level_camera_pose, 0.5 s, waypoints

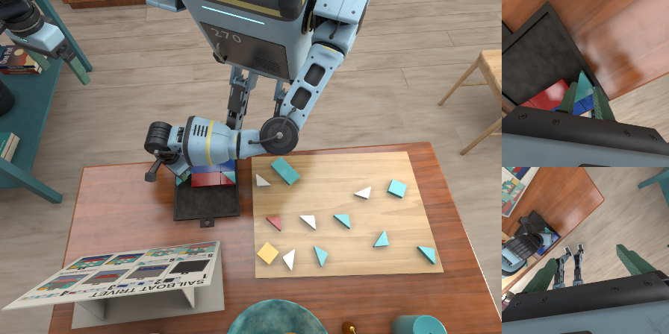R -450 510 516, 0 100 0, -91 0 41, 110. L -252 865 417, 1 100 -1, -75 1 66, 30. Camera 918, -2 89 45, 100 2 0
R387628379500600500409500541110 L437716354501600499425501566030

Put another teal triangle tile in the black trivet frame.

L437718354501600499425502566026
